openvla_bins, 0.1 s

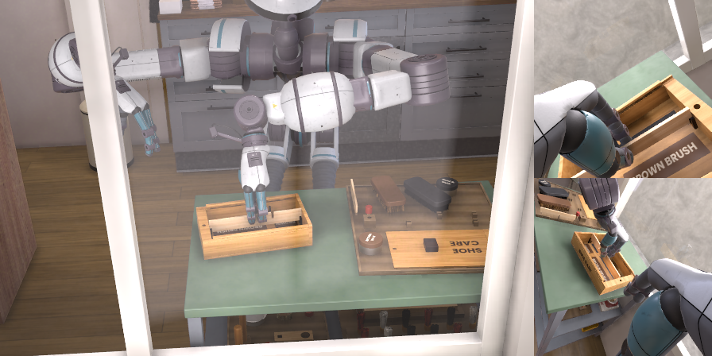R -337 -100 1908, 4 88 47, 72 30 -63, 119, tips 21 -14 152, 30 130 154, 6 130 155. L -31 91 1837, 5 89 45, -16 -43 89, 0, tips 22 -47 153, 30 -67 155, 6 -67 154. Camera 1002, -4 -88 -47

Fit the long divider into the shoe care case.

128 128 128 128 128 128 255 128 128 128 128 128 128 128 128 128 128 130 129 128 128 128 0 128 128 128 128 128 128 128 128 128
